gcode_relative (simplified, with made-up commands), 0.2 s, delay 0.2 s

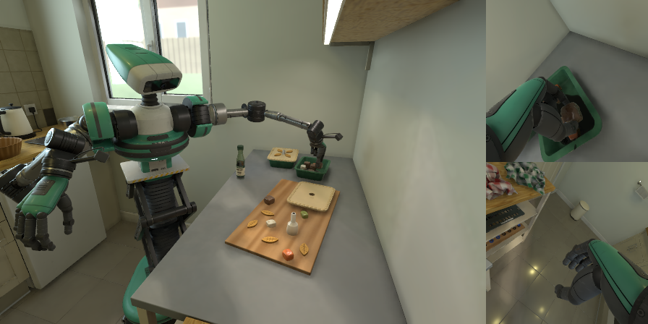R 520 -349 177, 0 -1 -100, 78 -63 0, 40, tips 15 19 124, 21 74 125, 4 74 126, -12 75 122, -27 77 109. L 383 705 85, 0 -1 -100, 45 -89 1, 19, tips 15 -23 124, 15 -69 126, 6 -45 64, -10 -42 58, -22 -41 52. Base. Camera 1139 -246 540, -78 51 -36, 55 84 0

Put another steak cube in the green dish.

T1 G91 G1 X0.0 Y0.0 Z0.0 A0.0 B0.0 C0.0 S39.9
T2 G91 G1 X-0.6 Y1.6 Z0.6 A0.0 B0.0 C0.0 S3.8
